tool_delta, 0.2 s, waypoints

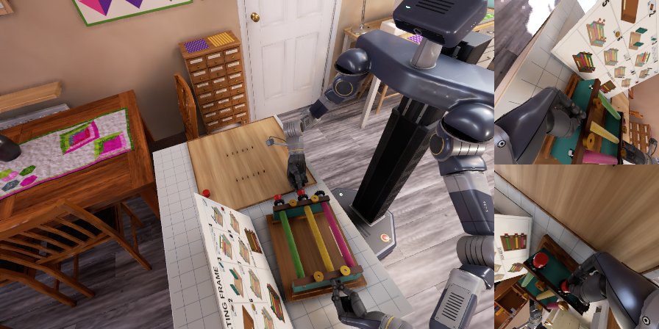R 117 770 521, 17 0 -99, -17 98 -3, 0, tips 15 38 124, 24 51 126, 6 51 125, -10 40 66, -21 39 59. L 176 767 189, -28 9 96, 72 -63 27, 0, tips 16 -50 118, 27 -50 125, 5 -42 119, -10 -41 60, -21 -40 54. Base. Camera 1715, -8 76 65, 99 10 0

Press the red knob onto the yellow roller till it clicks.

R497498521500498500500t506545473i493477487m498478486r500500497l500500498 L499502524500500500500t495508502i502498501m500492505r500500499l500500500 B500500500
